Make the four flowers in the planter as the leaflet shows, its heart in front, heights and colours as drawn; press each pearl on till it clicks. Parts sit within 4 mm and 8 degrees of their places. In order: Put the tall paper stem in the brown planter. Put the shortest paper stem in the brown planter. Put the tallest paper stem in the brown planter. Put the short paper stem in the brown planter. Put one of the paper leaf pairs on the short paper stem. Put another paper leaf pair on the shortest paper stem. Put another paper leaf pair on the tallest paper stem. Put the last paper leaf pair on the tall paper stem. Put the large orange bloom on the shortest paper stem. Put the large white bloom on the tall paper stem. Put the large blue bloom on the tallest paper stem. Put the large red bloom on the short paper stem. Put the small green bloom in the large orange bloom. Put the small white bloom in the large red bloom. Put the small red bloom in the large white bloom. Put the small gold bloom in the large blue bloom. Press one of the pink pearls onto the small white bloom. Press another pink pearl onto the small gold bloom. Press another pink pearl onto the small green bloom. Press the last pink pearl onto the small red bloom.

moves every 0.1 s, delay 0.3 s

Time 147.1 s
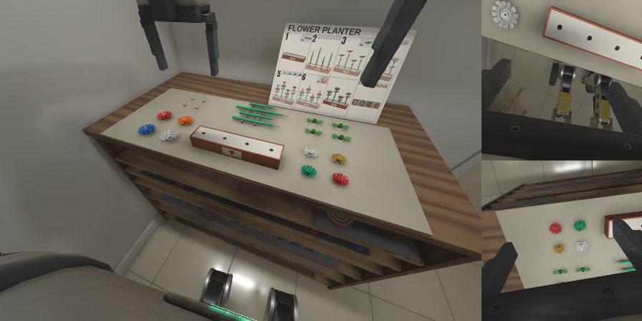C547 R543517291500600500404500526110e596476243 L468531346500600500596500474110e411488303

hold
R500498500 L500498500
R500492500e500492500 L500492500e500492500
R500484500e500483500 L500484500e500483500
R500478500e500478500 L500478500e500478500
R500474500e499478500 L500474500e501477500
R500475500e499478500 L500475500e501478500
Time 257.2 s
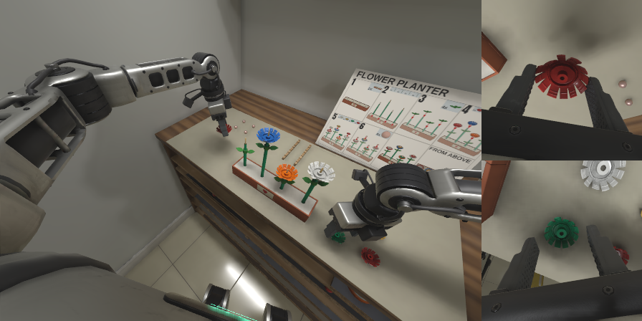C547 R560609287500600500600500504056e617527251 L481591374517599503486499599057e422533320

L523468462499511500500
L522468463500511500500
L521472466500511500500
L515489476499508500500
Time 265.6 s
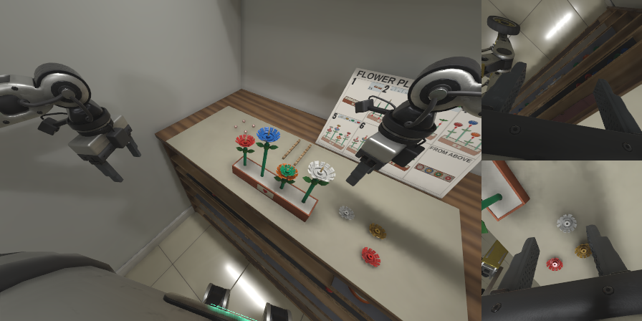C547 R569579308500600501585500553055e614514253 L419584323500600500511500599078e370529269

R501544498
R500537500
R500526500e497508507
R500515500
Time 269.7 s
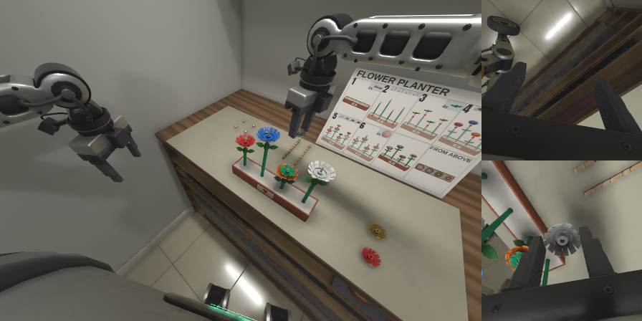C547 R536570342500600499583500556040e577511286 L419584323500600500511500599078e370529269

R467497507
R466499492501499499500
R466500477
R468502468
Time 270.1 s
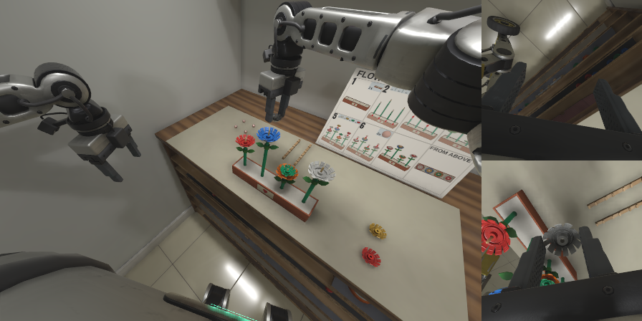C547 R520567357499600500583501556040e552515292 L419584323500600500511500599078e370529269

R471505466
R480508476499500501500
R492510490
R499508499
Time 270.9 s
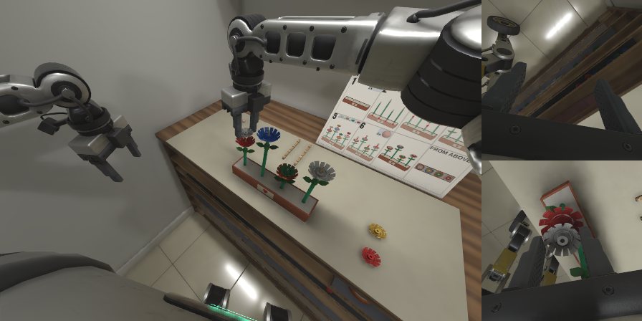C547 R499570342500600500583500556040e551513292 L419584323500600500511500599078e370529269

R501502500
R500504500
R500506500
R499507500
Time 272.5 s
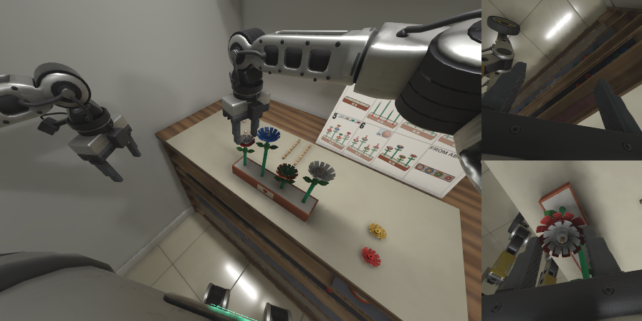C547 R499575342500600500583500556048e551515293 L419584323500600500511500599078e370529269

R502452497
R506458494
R513469489
R520481483
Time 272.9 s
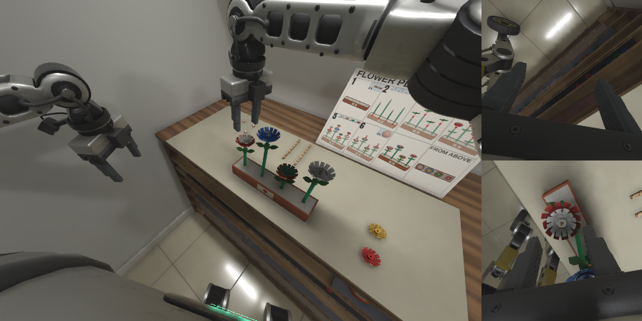C547 R499561342500600500583500556048e550508291 L419584323500600500511500599078e370529269

R527495477
R532506472500501500503e547492488
R536513468
R539517466
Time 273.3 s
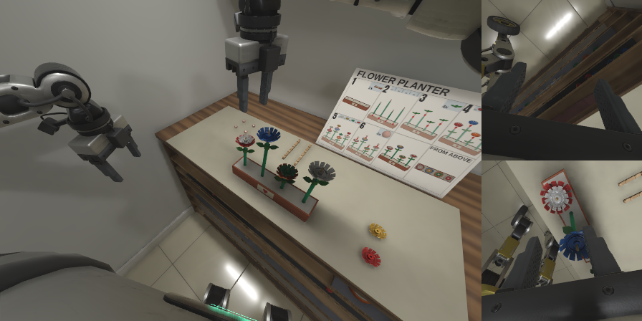C547 R505547338500600500583500557048e557501288 L419584323500600500511500599078e370529269

R539518465
R539518465
R539518466
R539519466499501500503
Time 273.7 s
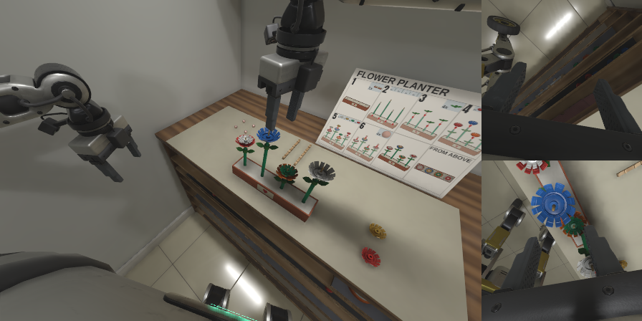C547 R520552324500600501583500556051e578499281 L419584323500600500511500599078e370529269

R539519466e538507467
R539518466e535509465
R538517465
R539518465
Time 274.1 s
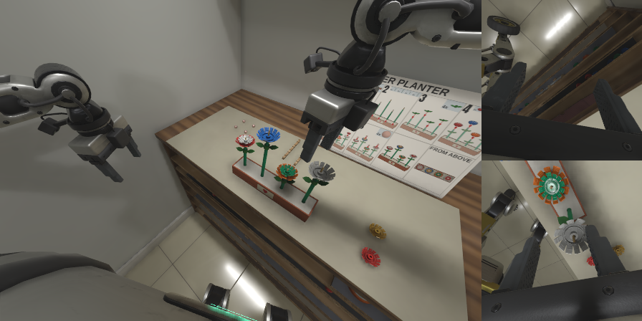C547 R537559309500600501583500555054e598503270 L419584323500600500511500599078e370529269

R539518466499501499500
R538518466499501499503
R536520468
R533523471
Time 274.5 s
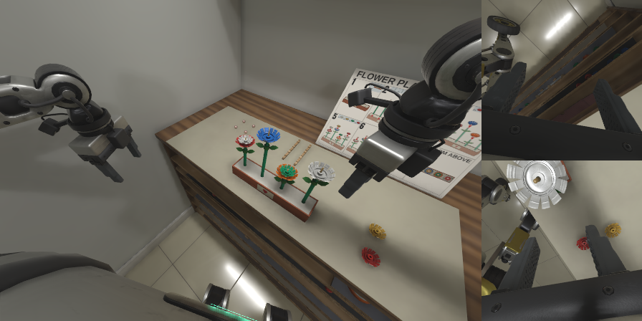C547 R553567294499600501583500555054e613509252 L419584323500600500511500599078e370529269

R527529476
R520536482500501500500
R512543489
R506547495
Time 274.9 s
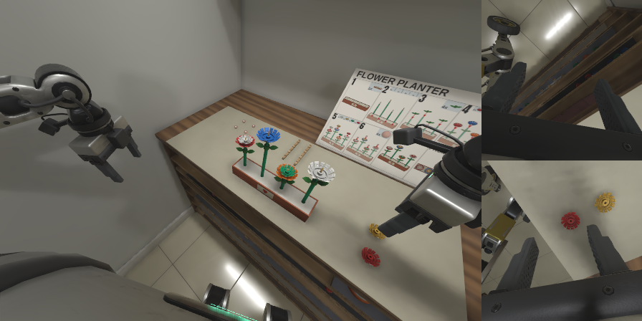C547 R569576280500600500584500554057e622519231 L419584323500600500511500599078e370529269

R502545499e499506508
R501540500e499505512
R500529500
R500519499500501500500
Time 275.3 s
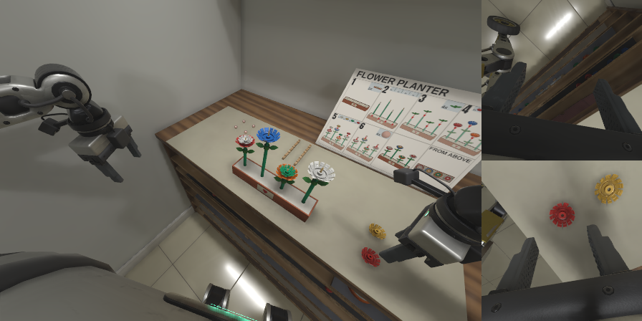C547 R575592274500600500584500554057e624527222 L419584323500600500511500599078e370529269

R500509500
hold
hold
R500505500500499500500
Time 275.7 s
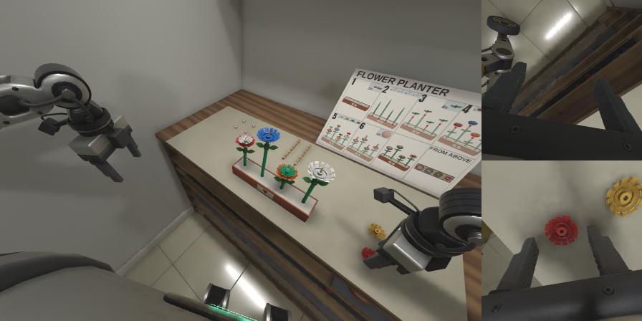C547 R575608274500600500585500553057e623529226 L419584323500600500511500599078e370529269

R500511501500498500500
R500511500
R500506500
R500503500
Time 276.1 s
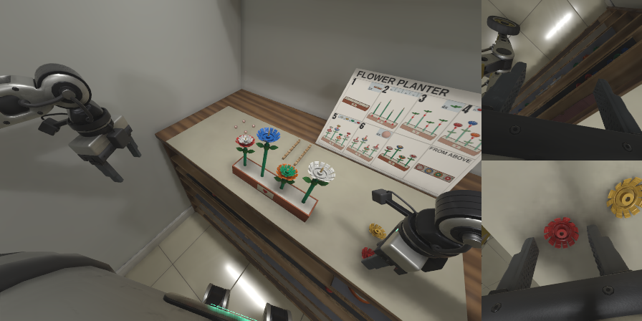C547 R575609274500600500585500553057e623529227 L419584323500600500511500599078e370529269

hold
hold
R500500500500500500478
hold
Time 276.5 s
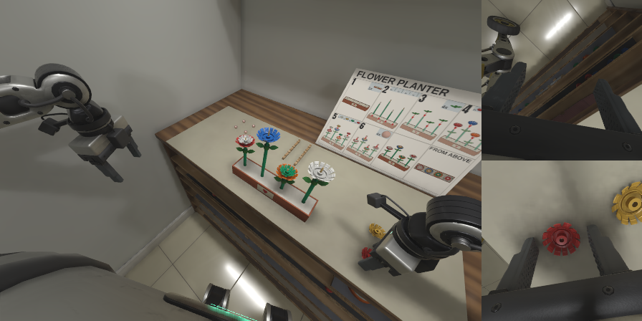C547 R575613274500600500584500555057e623530228 L419584323500600500511500599078e370529269

hold
hold
R500498500
R500489500
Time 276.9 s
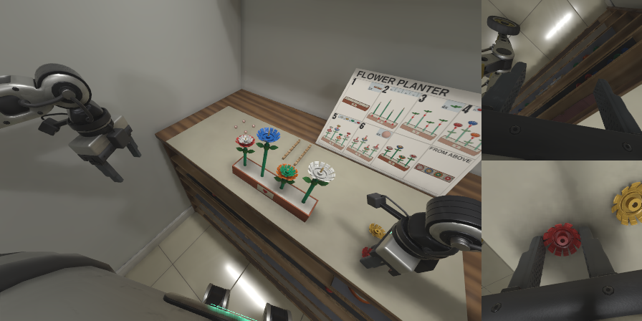C547 R575613274500600500584500555040e623530228 L419584323500600500511500599078e370529269

R500478500
R499465501500499500500
R497456503
R491455508
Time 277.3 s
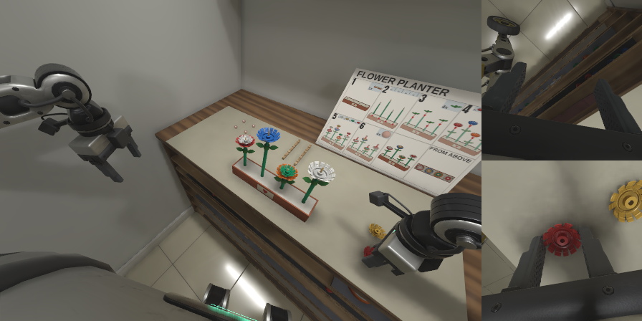C547 R575611274500600500584500554040e623530227 L419584323500600500511500599078e370529269

R484458514e496481522
R478462521
R474465526
R471467527500499500500
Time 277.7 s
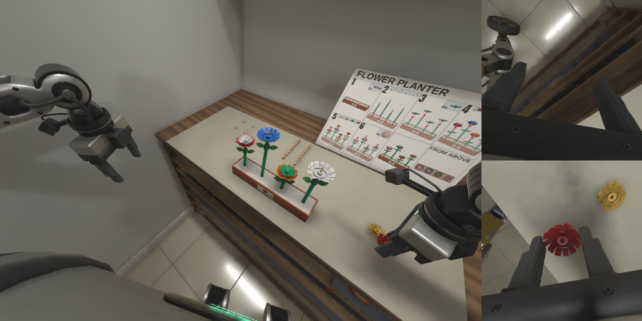C547 R573594276500600500583500555040e623525225 L419584323500600500511500599078e370529269

R471467528
R471468528
R471468528e477477534
R471467527e475477531
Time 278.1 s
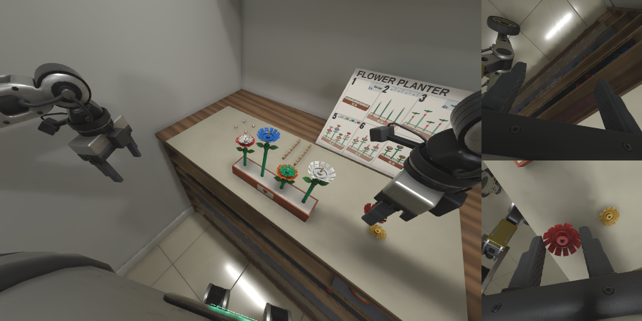C547 R561576288500600500583500556040e619516242 L419584323500600500511500599078e370529269

R471468527e474480528
R473475525e475485525
R478484521500499500500e479490520
R487502513e488499513
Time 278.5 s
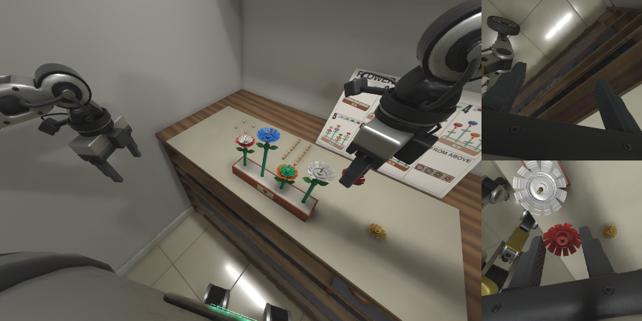C547 R549562300500600500583500556040e609506257 L419584323500600500511500599078e370529269

R495518506e497506507
R499520501
R500514500
R500507500
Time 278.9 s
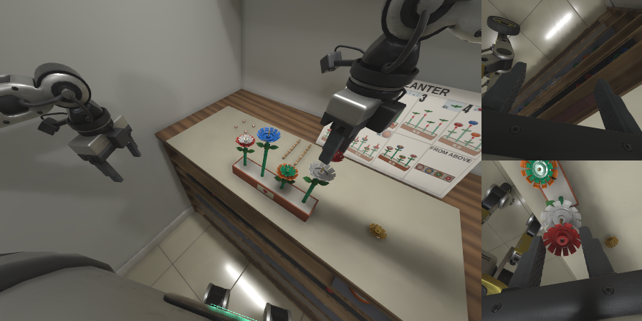C547 R541558307500600500582500557040e600501266 L419584323500600500511500599078e371529269

hold
hold
hold
R500503500
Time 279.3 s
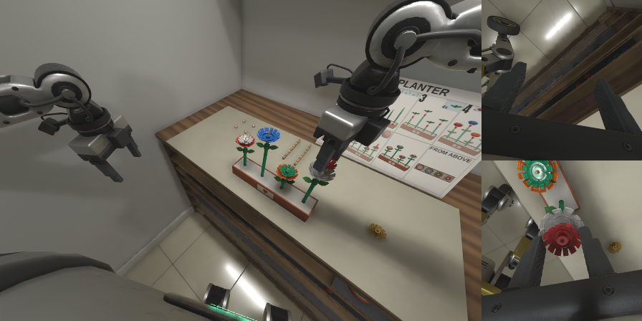C547 R540563307500600500582500557040e600504268 L419584323500600500511500599078e370529269

R499506500
R499507500
R500507500
R500507499
R500506499
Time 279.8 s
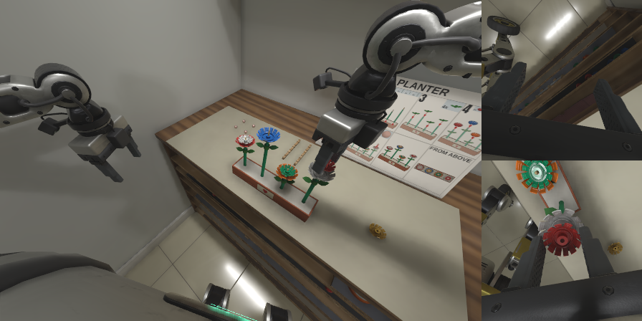C547 R540565307500600500583500557040e600505268 L419584323500600500511500599078e370529269

R500504500
hold
hold
hold
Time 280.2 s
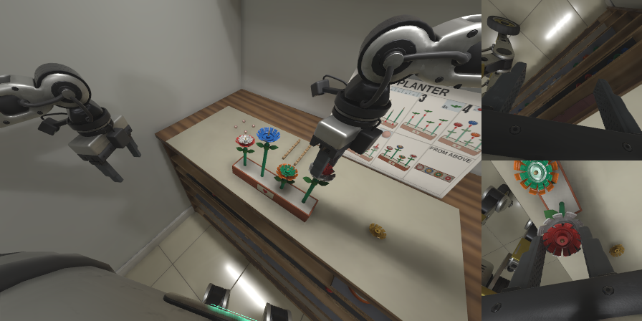C547 R540568307500600500582500557040e600506268 L419584323500600500511500599078e370529269

R500500500500500500510
R500500500500500500508
hold
hold
R500494500
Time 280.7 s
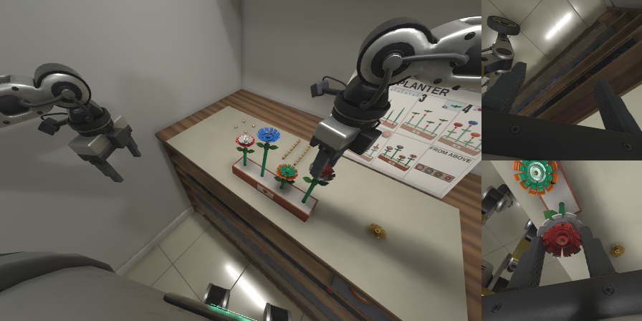C547 R540568307500600500582500557050e600506268 L419584323500600500511500599078e370529269

R500483500
R503475499
R507472497
R516483494
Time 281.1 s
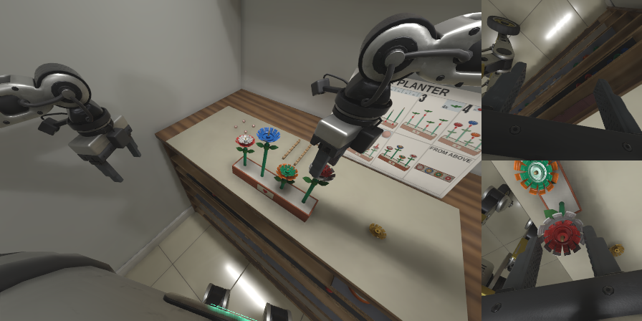C547 R540566307500600500582500557048e600506268 L419584323500600500511500599078e370529269

R527505490500501500500
R535522487500501500503
R539530486500501500500e526518471
R540532486500501500500e525519468
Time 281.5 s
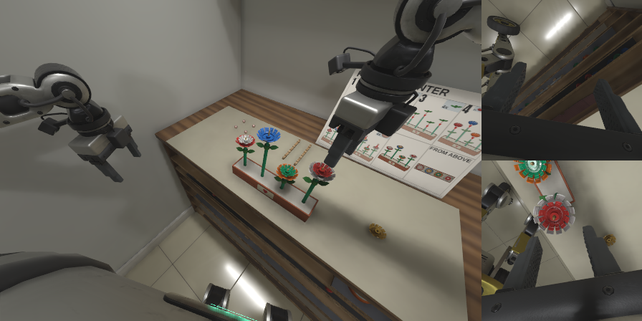C547 R544557306500600500582500557048e603502264 L419584323500600500511500599078e371529269

R539532485500501500500e522520467
R539531485500501500503
R539531485
R539532486500501500500
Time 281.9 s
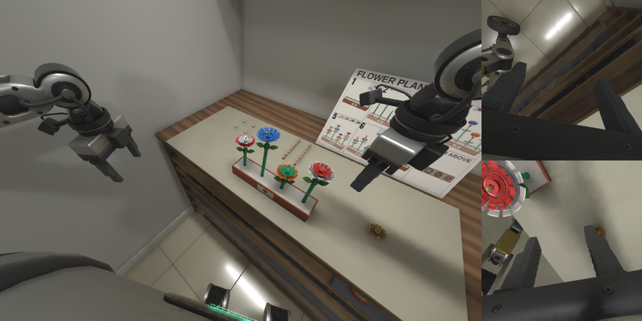C547 R562570299500600500584500555051e614510252 L419584323500600500511500599078e370529269

R538533486
R533535488500501499500
R524539491
R514540495500501500500e501509496
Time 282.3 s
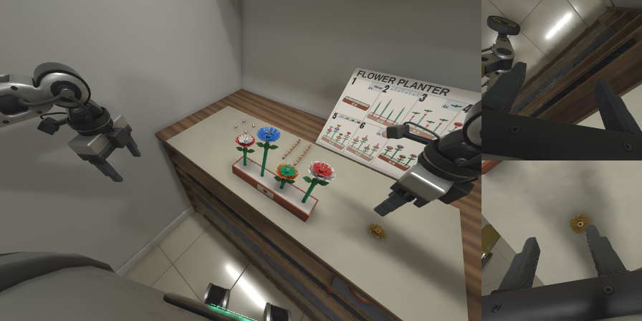C547 R577582293499600500584500554054e621519236 L419584323500600500511500599078e370529269

R506537498500501500500
R501529500
R499519500
R500509500500501500500
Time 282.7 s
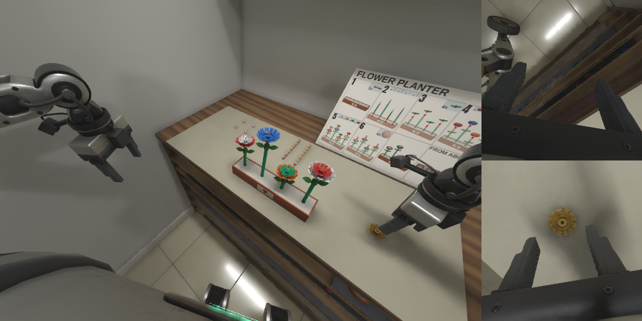C547 R588602289500600500585500553054e623526229 L419584323500600500511500599078e370529269

R500503500
R500501500
hold
hold
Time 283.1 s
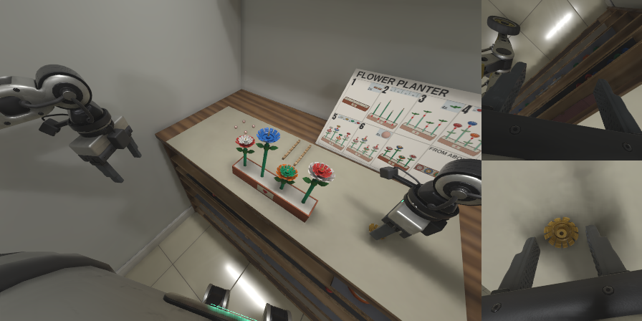C547 R588609289500600500585500552054e623528231 L419584323500600500511500599078e370529269

R500505500500498500500 L500490500
R500511500500496500500 L500479500
R500511500 L500466500
R500507500500499500481 L500456500
L500452500
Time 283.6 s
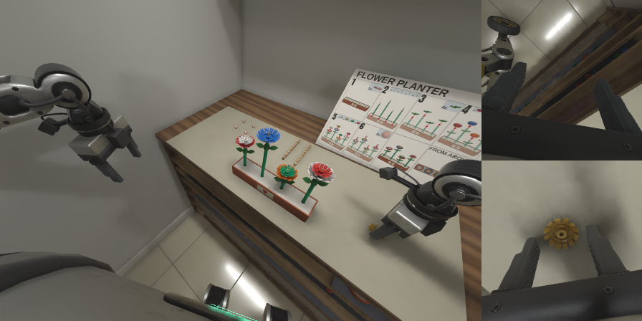C547 R588610289500600500585500553054e623529232 L419583323500600500511500599078e370529269

R500499500 L500454500
R500489500 L500461500
R500476500 L500468500
R500461500 L500478500
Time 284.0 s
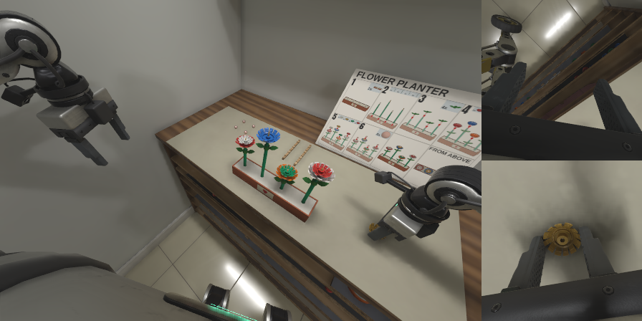C547 R588613289500600500583500555040e623530233 L419565323500600501511499599078e371528271

R500451500 L500487500
R499447500e500484491 L500495500
R498447501
R494451503 L500500500
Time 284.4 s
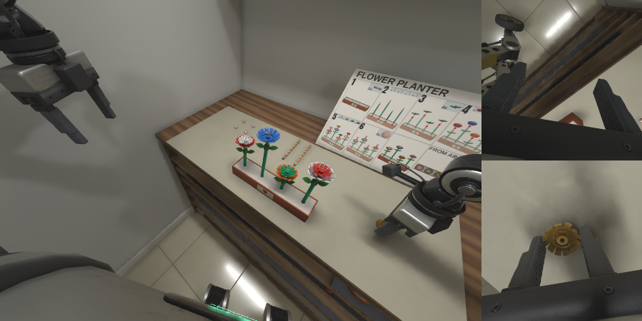C547 R588603289500600500584500555040e623527229 L419551323500600500511500599078e373526276

R490456505499499500500
R484461509
R479467512
R473473516
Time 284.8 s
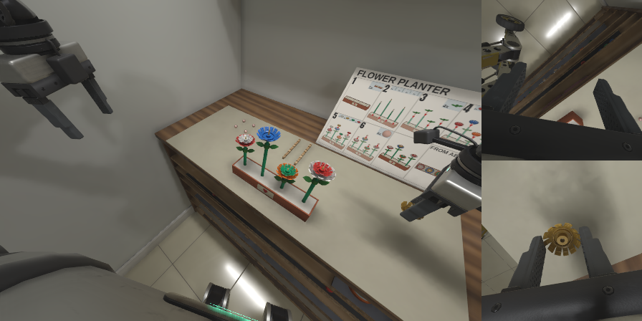C547 R587580290500600500584500555040e623520227 L419548323500600500511500599078e373525277

R467478518
R461485521e483480538
R456489524e478480541
R454491525
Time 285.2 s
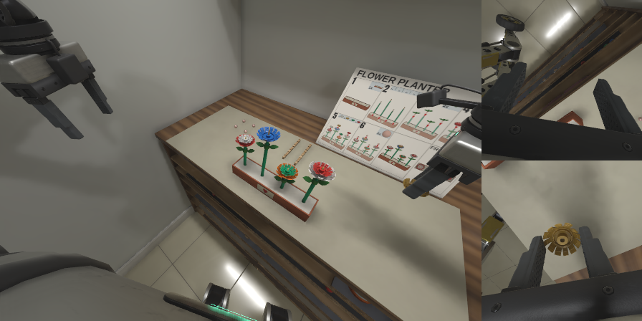C547 R580566294500600500583500556040e620513236 L419548323500600500511500599078e373525277

R453492526
R453493526
R453493525501499500500
R453493526
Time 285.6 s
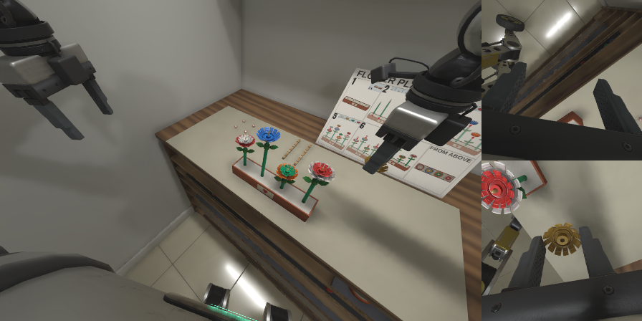C547 R560559305500600499583500556040e611506254 L419549323500600500511500599078e373526277

R452493526e459491531
R452493526e456492528
R454493525
R457495524
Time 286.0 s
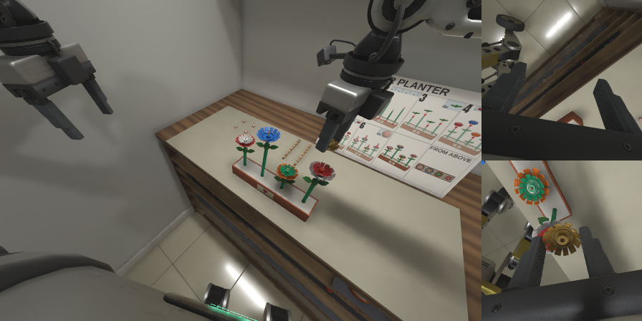C547 R539556316501600500583500556040e595502271 L419549323500600500511500599078e373526277

R462498521
R477504512
R493508504
R501506501
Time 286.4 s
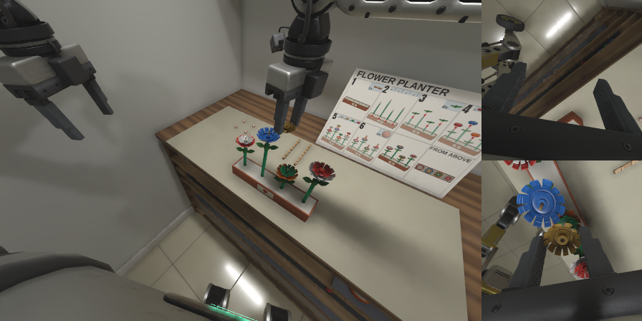C547 R519553327501600500583500556040e575500283 L419549323500600500511500599078e373526277

hold
R500501500
hold
hold
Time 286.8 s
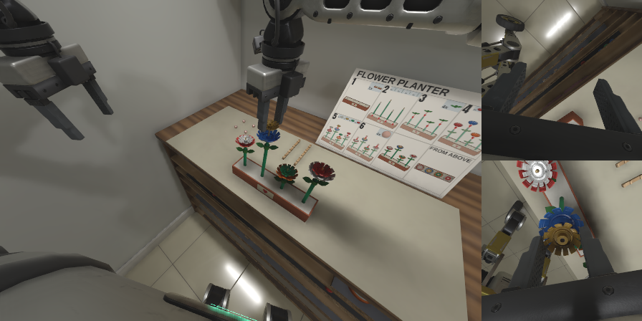C547 R513555331500600500583500556040e569501286 L419549323500600500511500599078e373526277

R500503500
R500505499
R500507499
R500507500
R500507500
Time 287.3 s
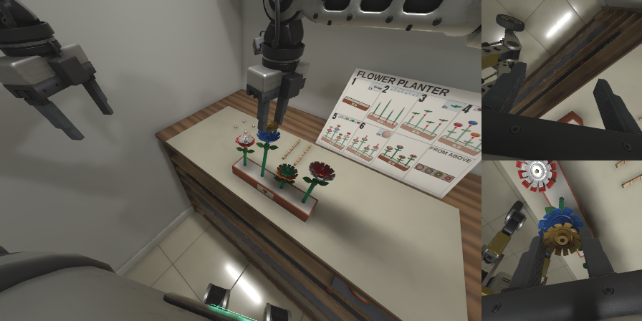C547 R513556331500600500583500556040e569502286 L419549323500600500511500599078e373526277

R500506500
R500504500
hold
hold
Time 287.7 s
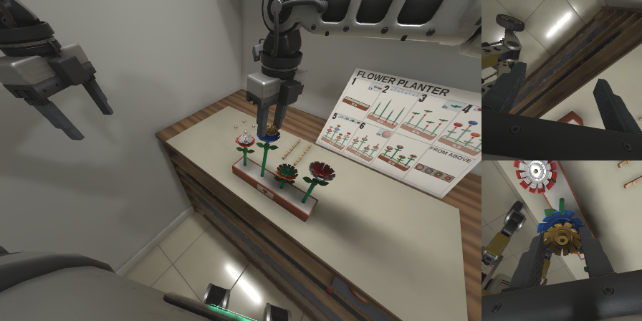C547 R513559330500600500583500556040e570503286 L419549323500600500511500599078e373526277

hold
R500500500500500500510
R500500500500500500508
hold
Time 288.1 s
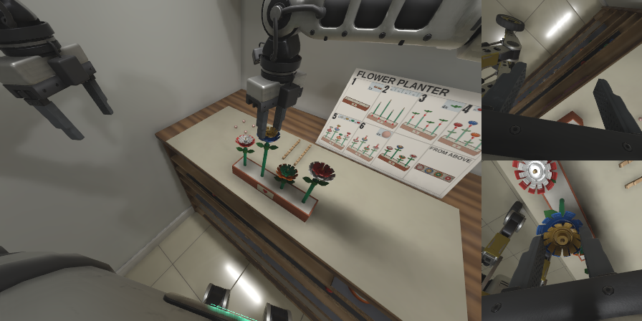C547 R513560330500600500583500556040e570503286 L419549323500600500511500599078e373526277

hold
R500494500
R501483500
R512479497500500500505
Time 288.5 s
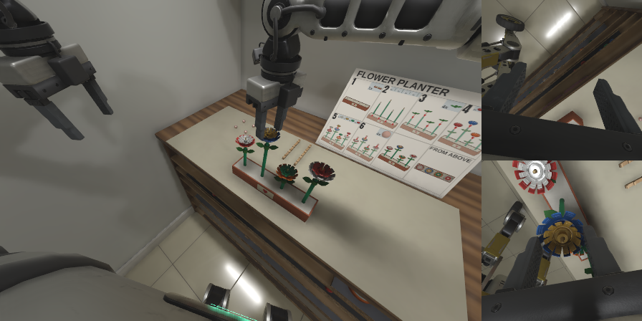C547 R513560330500600500583500556048e570503286 L419549323500600500511500599078e373526277

R531485492
R546493488500500500509
R553497486
R554499485499500500506e543500474
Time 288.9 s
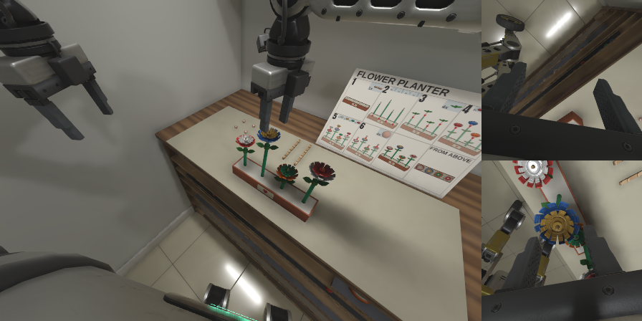C547 R517554329500600500583500556053e572501285 L419549323500600500511500599078e373526277

R554500485e540501471
R554500486500500500505
R554500486
R554500486499500500506
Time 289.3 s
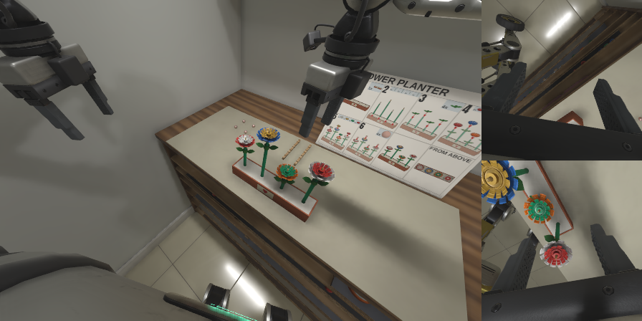C547 R539553323500600500583500556064e590501275 L419549323500600500511500599078e373526277

R554500486
R549501486500500499503
R542500488
R533500491e512503480
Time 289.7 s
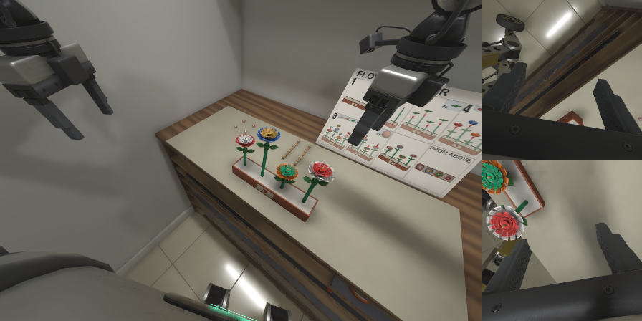C547 R563553317499600500583500556075e605504261 L419549323500600500511500599078e373526277

R521500495
R511500498
R504500499
hold
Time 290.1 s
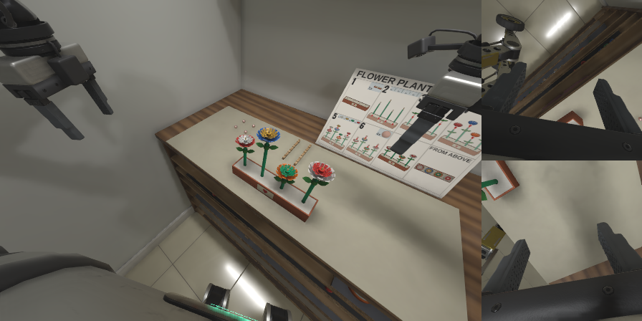C547 R580553312500600500583500556078e614507250 L419549323500600500511500599078e373526277

hold
hold
B500500497
B500500490
B500500480
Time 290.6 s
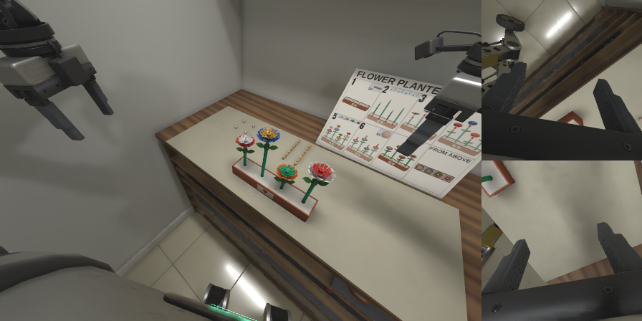C547 R582553311500600500583500556078e615508248 L419549323500600500511500599078e373526277

R501500500 L501500500 B500500469
B500500459
R501500499 L501500501 B500500449
R501500499 B500500441
